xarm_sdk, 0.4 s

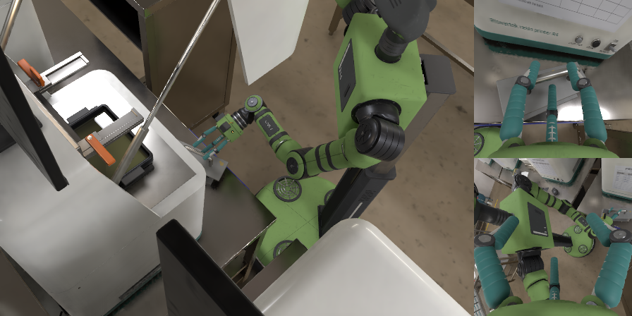R 306 -152 711, -20 78 -59, 98 18 -9, 102. L 502 43 107, 72 56 -41, 67 -41 63, 48. Camera 489 849 1538, -6 -48 -87, -100 -3 9
right.set_servo_cartesian([306.1, -151.5, 711.0, -171.1, -53.1, 93.0])
right.set_gripper_position(849)
left.set_servo_cartesian([502.1, 42.7, 106.6, 123.1, -41.7, 104.3])
left.set_gripper_position(397)

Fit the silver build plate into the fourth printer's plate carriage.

right.set_servo_cartesian([306.0, -151.3, 711.0, -171.0, -53.2, 93.0])
right.set_gripper_position(850)
left.set_servo_cartesian([525.1, 52.8, 94.2, 122.8, -41.7, 104.3])
